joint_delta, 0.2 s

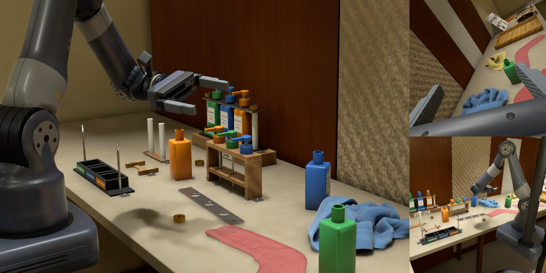R joints -29 33 108 -80 93 -23, 451 -36 296, 33 -94 -7, -92 -30 -27, 110. Torso joints 494. Base. Camera -306 -1169 549, 53 81 -24, 83 -56 -3

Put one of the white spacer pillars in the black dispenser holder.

B508555490
